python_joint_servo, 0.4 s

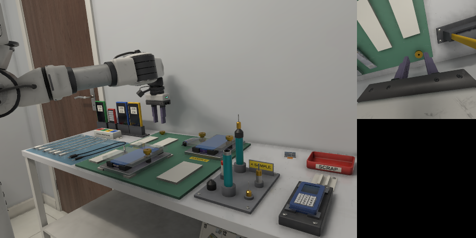R joints 36 94 -94 68 -84 88 -135, 876 -18 930, 0 1 -100, 22 98 1, 38. Torso joints 660. Base. Camera -69 -634 1169, 86 47 -21, 46 -88 -8
arm.servo_j([0.620, 1.645, -1.646, 1.183, -1.465, 1.529, -2.361])
arm.gripper.move(0.038)
torso.move(0.660)
base.move(0.000, 0.000, 0.000)

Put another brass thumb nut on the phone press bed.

arm.servo_j([0.580, 1.601, -1.667, 1.107, -1.492, 1.491, -2.500])
